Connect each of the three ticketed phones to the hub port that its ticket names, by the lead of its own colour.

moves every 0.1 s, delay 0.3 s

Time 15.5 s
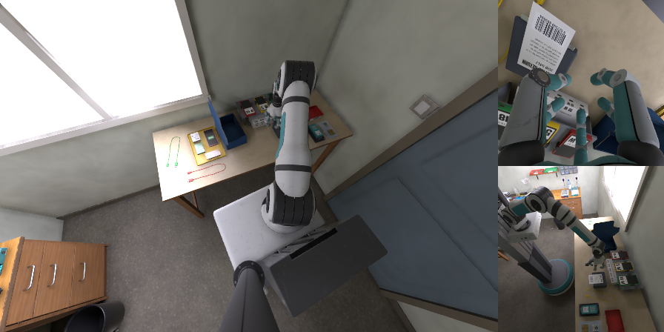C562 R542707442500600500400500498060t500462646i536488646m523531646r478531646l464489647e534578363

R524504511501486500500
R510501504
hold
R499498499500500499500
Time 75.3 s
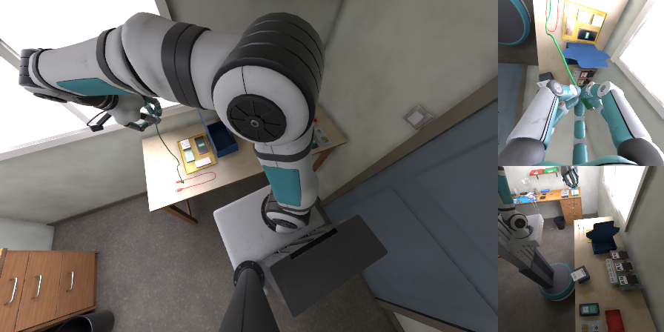C562 R420602352516587547528450582016t500486645i511496643m513512645r488512645l488496643e505529291

B500495500
B500494500
B500493500
B500492500
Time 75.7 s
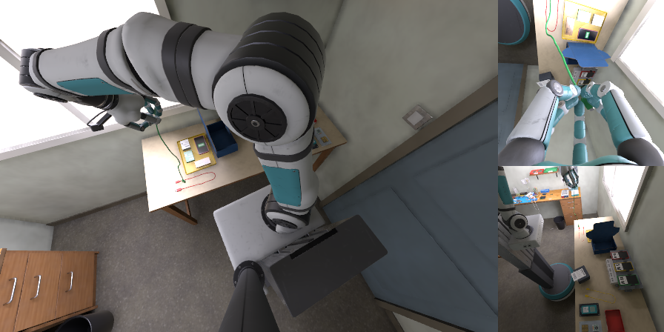C562 R420602352516587547528450582016t500486645i511496643m513512645r488512645l488496643e505528290

B499491500
B499491500
B500490500
B500490500
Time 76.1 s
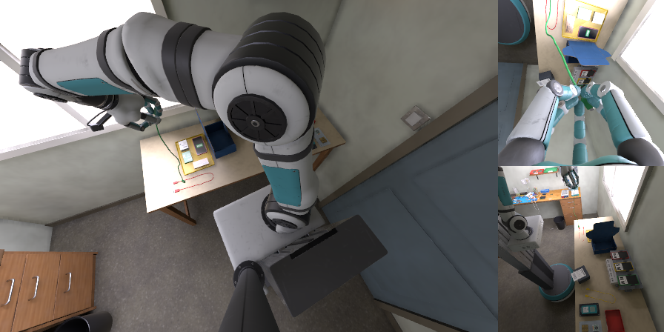C562 R420602352516587547528450582016t500486645i511496643m513512645r488512645l488496643e505528290

B499489500
B499489500
B500489501
B500490500
